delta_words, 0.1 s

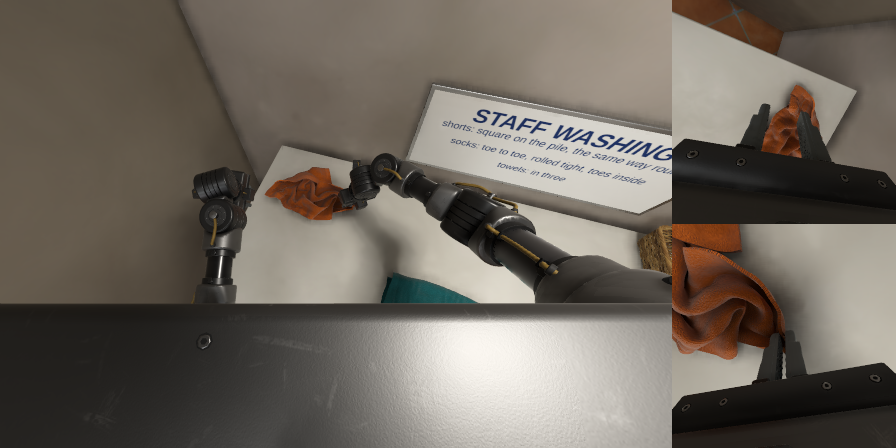R 59 767 475, -9 96 28, 94 -1 33, 6. L -270 669 434, 0 90 44, 15 -43 89, 36. Base. Head 0 63. Camera 818, 0 89 45, 100 0 0

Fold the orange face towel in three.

R right 9 near 14 tipnear 2 ccw 3 tipright 1 open 1 L right 0 B500500500 E499500
